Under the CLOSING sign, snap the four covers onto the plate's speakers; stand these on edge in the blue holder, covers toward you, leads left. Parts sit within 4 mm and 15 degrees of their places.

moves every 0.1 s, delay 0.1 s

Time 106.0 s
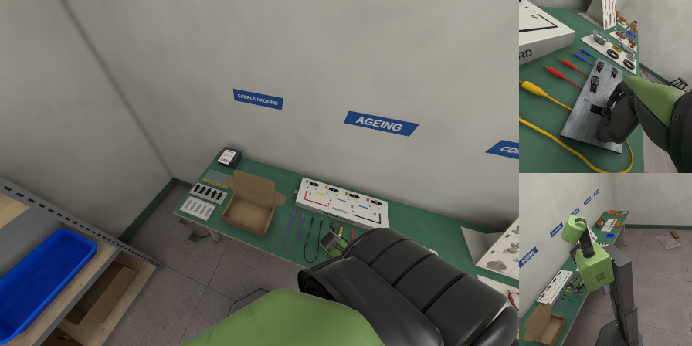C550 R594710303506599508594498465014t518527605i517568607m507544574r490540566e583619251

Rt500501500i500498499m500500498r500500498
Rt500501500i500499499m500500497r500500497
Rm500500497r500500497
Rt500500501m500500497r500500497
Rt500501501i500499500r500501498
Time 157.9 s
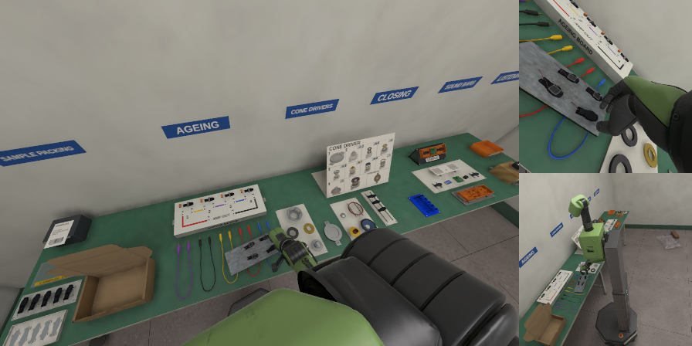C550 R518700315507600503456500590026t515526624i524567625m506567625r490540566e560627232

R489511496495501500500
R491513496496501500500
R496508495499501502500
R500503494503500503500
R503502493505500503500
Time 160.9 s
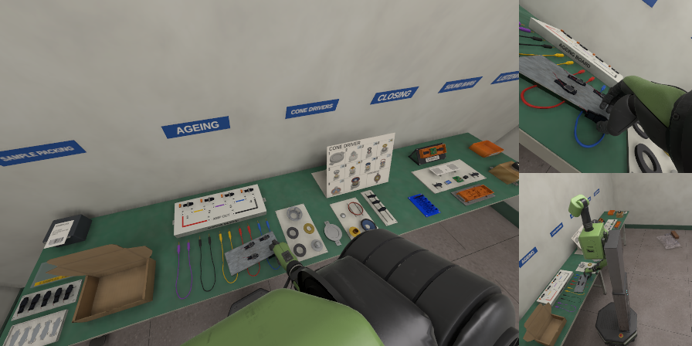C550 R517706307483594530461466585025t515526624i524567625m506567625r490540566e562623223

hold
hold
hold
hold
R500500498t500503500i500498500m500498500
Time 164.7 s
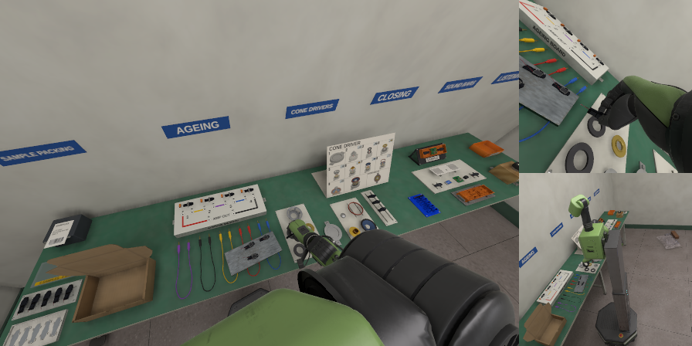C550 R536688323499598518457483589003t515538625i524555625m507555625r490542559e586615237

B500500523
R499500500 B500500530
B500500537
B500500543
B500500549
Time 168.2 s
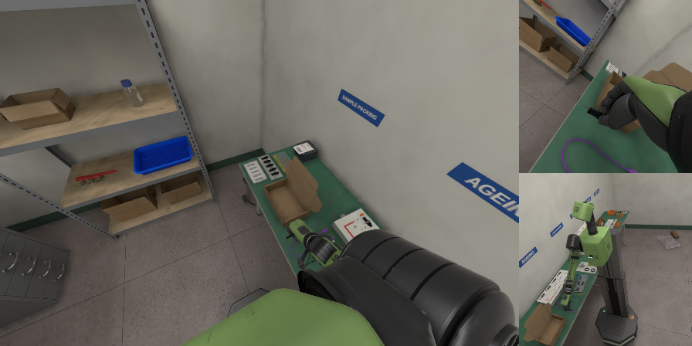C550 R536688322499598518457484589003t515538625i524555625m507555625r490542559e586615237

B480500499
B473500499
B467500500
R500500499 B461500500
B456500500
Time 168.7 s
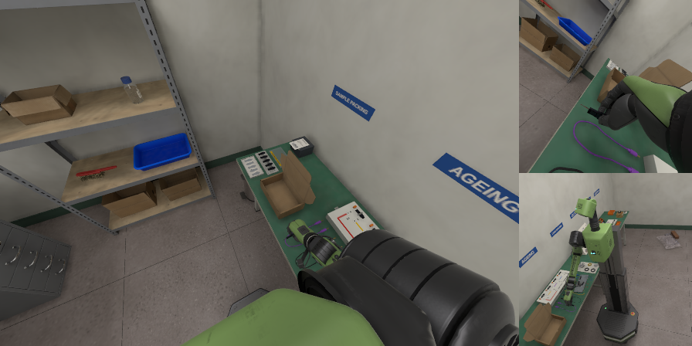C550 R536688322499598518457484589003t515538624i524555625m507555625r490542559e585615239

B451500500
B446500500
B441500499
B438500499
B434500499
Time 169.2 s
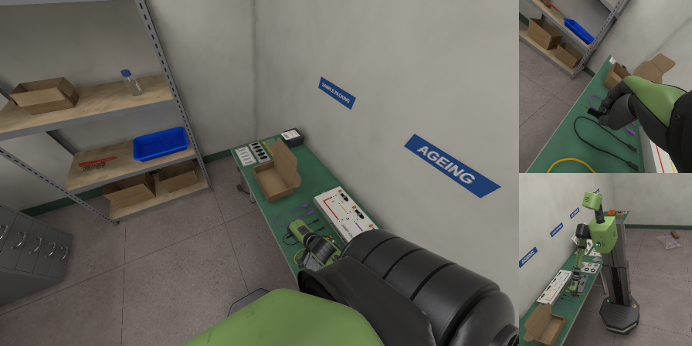C550 R536688322499598518457484589003t515538624i524555625m507555625r490542559e584615240

B432500500
B430500500
B429500500
B427500500
B427500500
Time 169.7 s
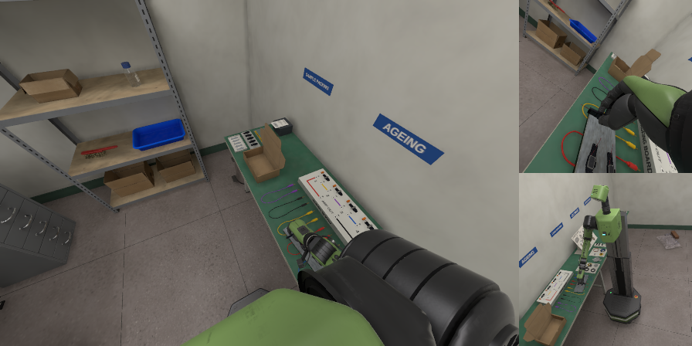C550 R536688322499598518457483589003t515538624i524555625m507555625r490542559e584615241

B427500499
B428500499
B430500499
B431500500
B434500500
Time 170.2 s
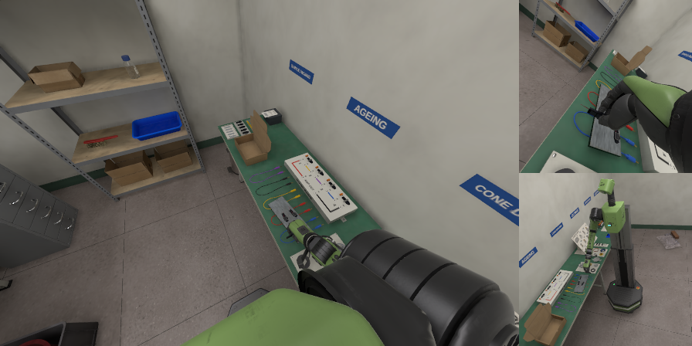C550 R536688323499598518457483589003t515538624i524555625m507555625r490542559e584615241

B437500500
B441500500
B446500500
B451500499
B455500499
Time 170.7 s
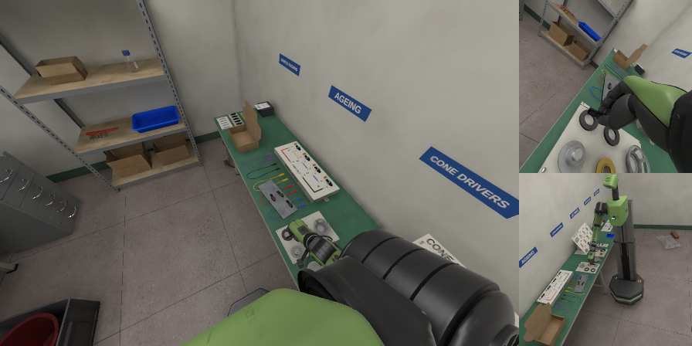C550 R536688323499598518457483589003t515538624i524555625m507555625r490542559e584615240

B461500500
B467500500
B473500500
B479500500
B486500500
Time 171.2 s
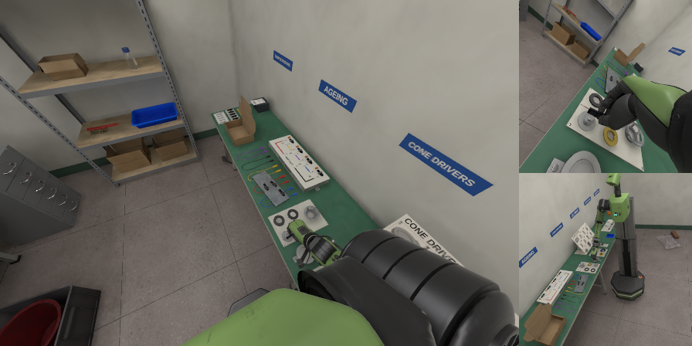C550 R536688323499598518457483589003t515538624i524555625m507555625r490542559e585615239

B493500500
B498500498
B500500494
B500500487
B500500480
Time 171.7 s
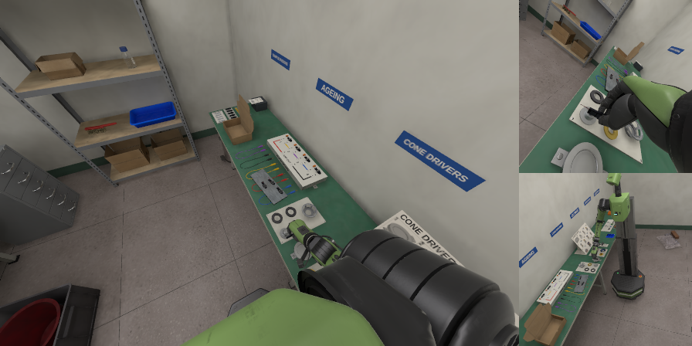C550 R536688322499598518457483589003t515538624i524555625m507555625r490542559e586615237

B500500473
B500500466
R500500500 B500500460
B500500454
R501500500 B500500449
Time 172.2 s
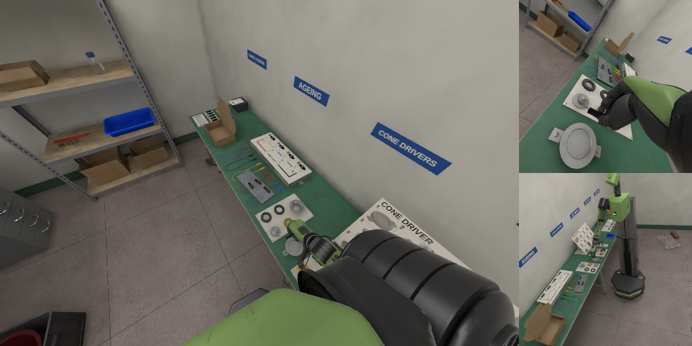C550 R536688322499598518457483589003t515538624i524555625m507555625r490542559e585615239

B500500443
B500500438
B500500434
B500500430
B500500426
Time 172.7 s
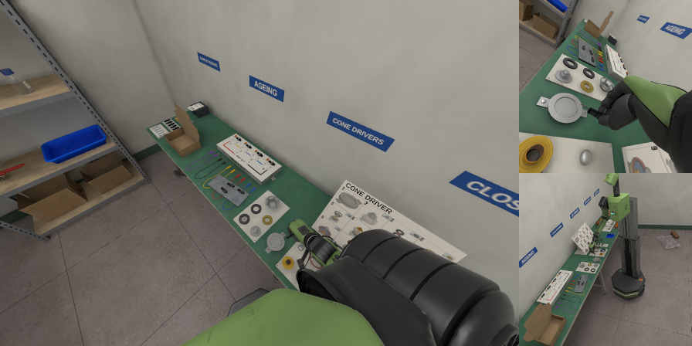C550 R536688322499598518457483589003t515538624i524555625m507555625r490542559e585615240

B500500423
B500500420
B500500418
B500500416
B500500416
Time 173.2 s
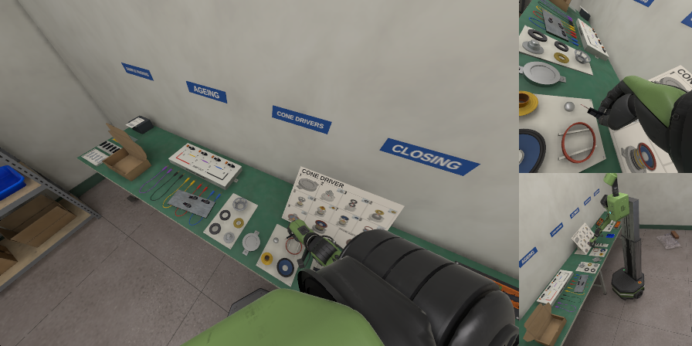C550 R536688322499598518457483589003t515538624i524555625m507555625r490542559e585615240

B500500415
R500500500 B500500414
B500500416
B500500417
B500500419
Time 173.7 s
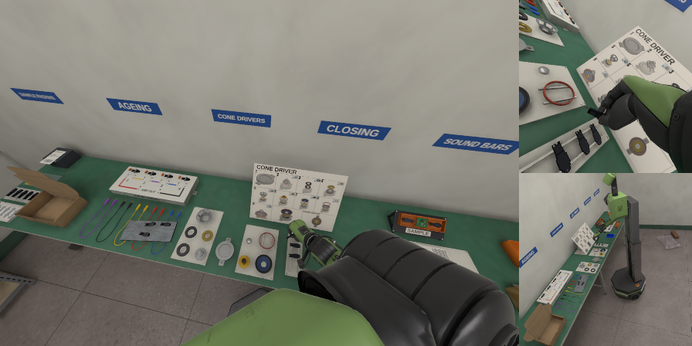C550 R536688322499598518457483589003t515538624i524555625m507555625r490542559e585615240

B500500422
B500500425
B500500428
B500500431
B500500436
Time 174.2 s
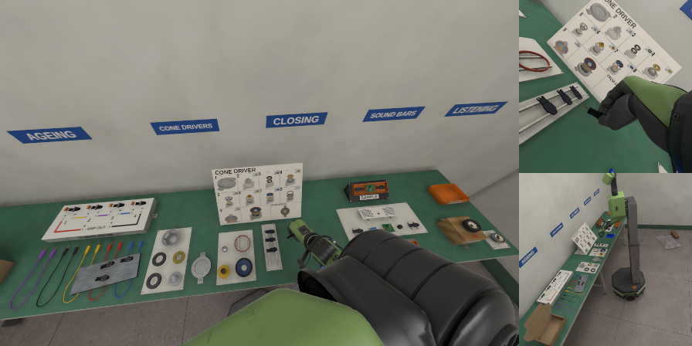C550 R536688322499598518457483589003t515538624i524555625m507555625r490542559e586615240

B500500441
B500500446
Rm499497499 B500500451
R499499500 B500500458
B500500464
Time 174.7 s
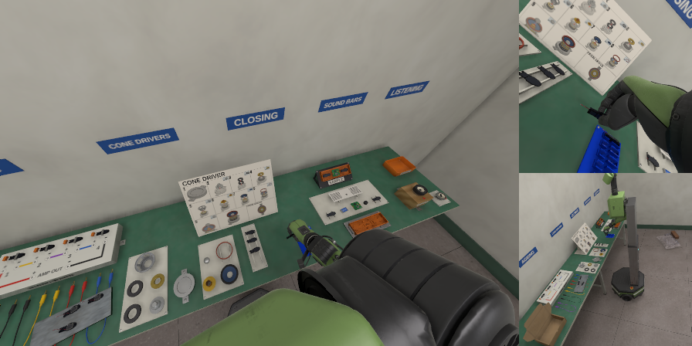C550 R536688322499598518457483589003t515538624i524555625m506555625r490542559e586615239

R499500500m500498499 B500500470
B500500477
B500500484
B500500490
hold
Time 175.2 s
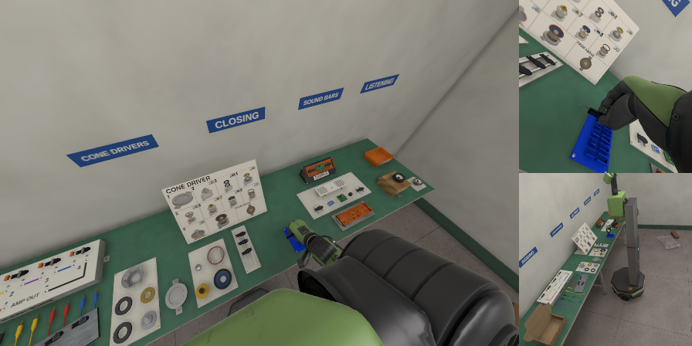C550 R536688322499598518457483589003t515538624i524555625m506555625r490542559e586615238

hold
R499500500
hold
hold
hold
hold
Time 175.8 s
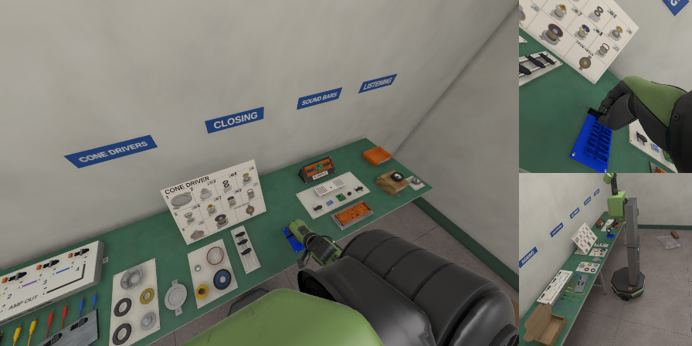C550 R536688322499598518457483589003t515538624i524555625m506555625r490542559e586615237

hold
R504505506501500499500
R510510512501500497500
R515515519502500495500
R516518523502499494500t500506498
R514516520502500495500
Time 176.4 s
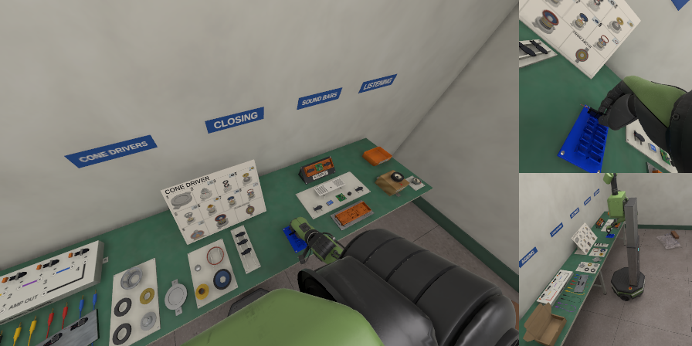C550 R541693329504598520456484588003t515538624i524555625m506555625r490542559e585616241

R511511515501500496500
R506506509
R502502504
hold
hold
R500500500
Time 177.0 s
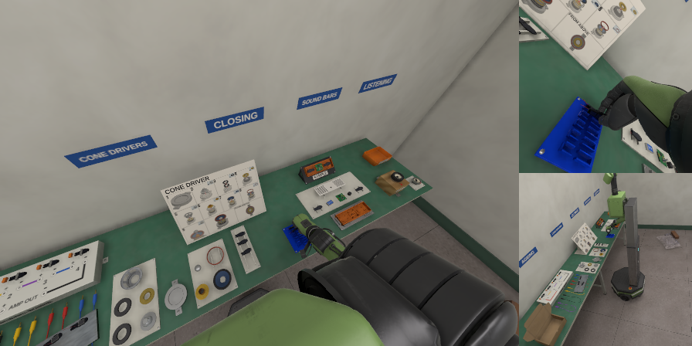C550 R545698334509597521455485588003t514538624i524555625m506555625r490542559e583619246

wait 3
R500501500
hold
R499502500500499500500
R499506500
R499510500500500500500
R500508500
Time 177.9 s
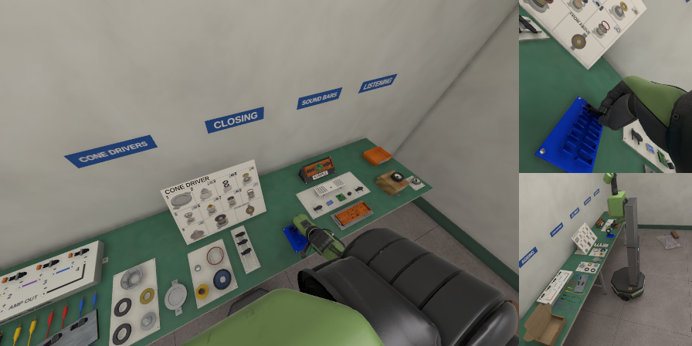C550 R545699334509597522454484588003t514538624i524555625m506555625r490542559e582619246

R500504500
R500502500
R500502500
R500502500
hold
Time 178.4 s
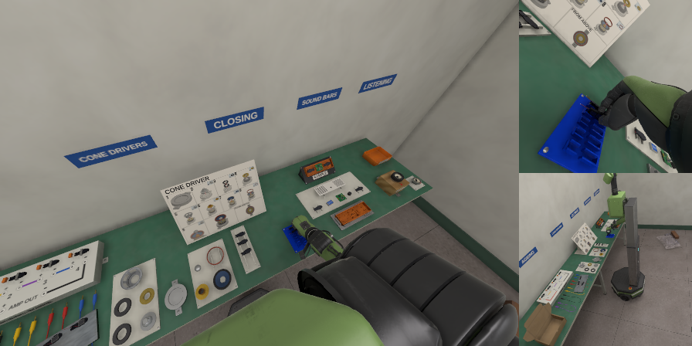C550 R545702334509597522455484588003t514538624i524555625m506555625r490542559e580621247

R500502500
R500502500
R500502500
hold
R500501500
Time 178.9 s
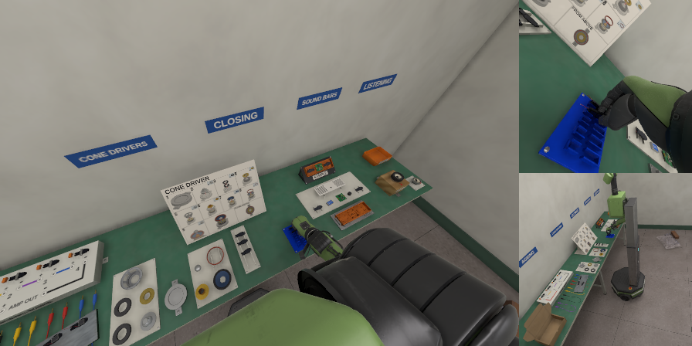C550 R545703334509597522455484588003t514538624i524555625m506555625r490542559e580621247

R500502500
hold
R500500500500499499500
Rm500497499
R500500500500500500500
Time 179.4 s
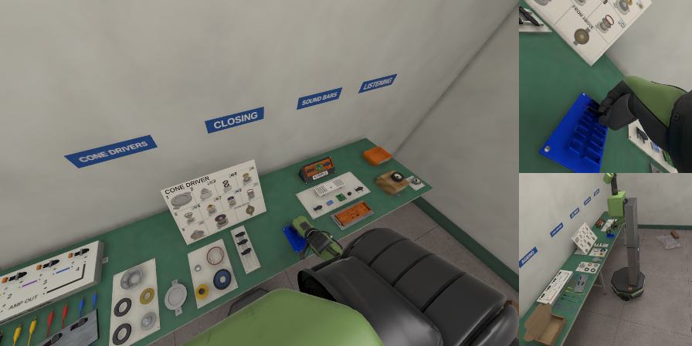C550 R545703334509597522454484588003t514538624i524555625m506555625r490542559e579621247

Rt500504499i500498500m500498499
R500499499t500501500i500499500m500499500
Rt500499500i500501500m500501500
R500499499t500498500i500502500m500503500
R500498500499500499500t500497500i500504500m500504500
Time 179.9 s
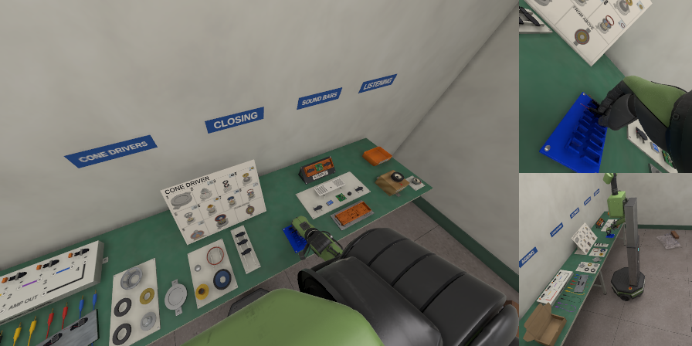C550 R545703334509597522454484588004t514536625i524556626m506556625r490542559e579621247

R499492499498501498500t500496500i500505500m500505500
R499487498497501497500t500492500i500509500m500509500r500499503
R500483493495501496500r500499505
R502481488494502495500t501495500r500499505
R503484485494503496500
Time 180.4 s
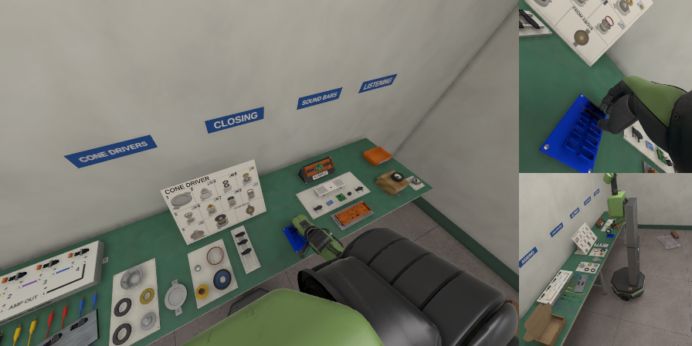C550 R545698332514598517455491589022t514529625i524565626m506565625r490541562e582619246

R503488485495502497500r500500502
R502494489497501498500
R501498496498501499500
R500500499
R499499500500500500500
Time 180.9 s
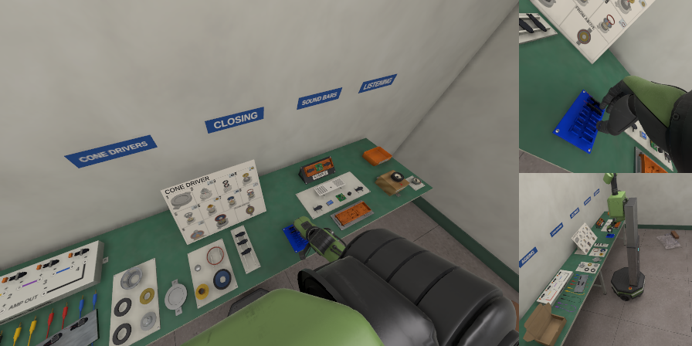C550 R547693326519598509458500591025t515527625i524567626m506567625r490540566e586616244

hold
hold
hold
Rt500499500i500502500m500499500
Rt500491501i499512502m499491494
Rt500477502i497525502m499481478
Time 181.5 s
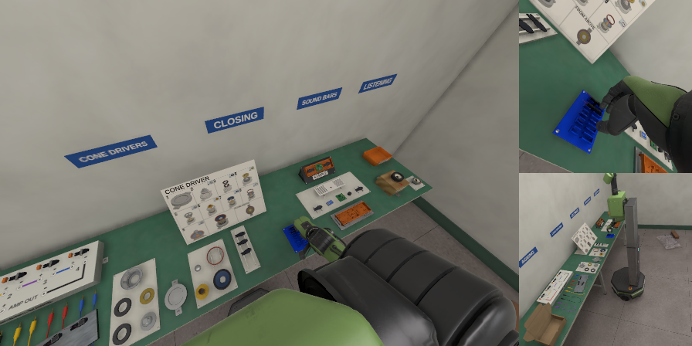C550 R547693326519598509458500591026t515526625i524568626m506566625r490540566e586616244

Rt500468499i496530499m500480462
Rt500471497i493525496m499487463
Rm501496477
Ri496506498m501498491
Rm501500495
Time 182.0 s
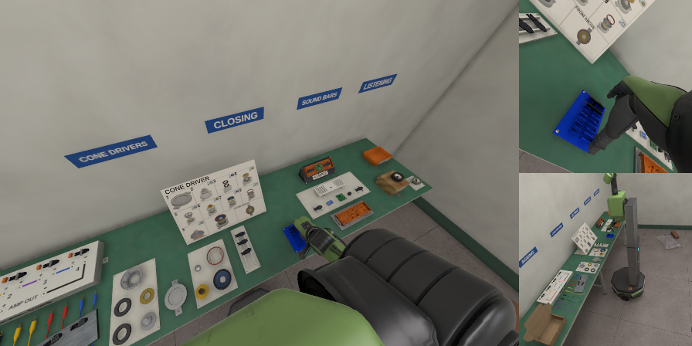C550 R547693326519598509458500591070t515489623i516605624m506543579r490540566e586616244

Rm500501496
R496501498500501501500t500508501i500492501m500501497
R488503495499503504500t500511501i500489501
R479505491499505507500t500513501i500488501
R471507486498506510500t500511496i500487491
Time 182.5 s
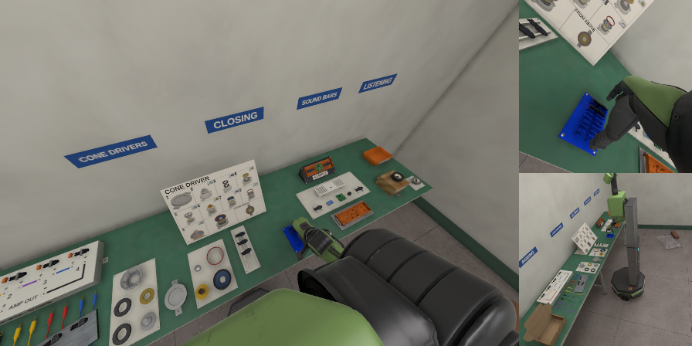C550 R543694325515599508460499592057t515497624i515595625m506544575r490540566e584617243

R465508484498507512500t500511490i500487486
R463509483497508513500t501512483i501489484
R463509483497508513500t501509486i501490490
R464509483497508512500t501512492i501490496
R468508485498507511500i500494499
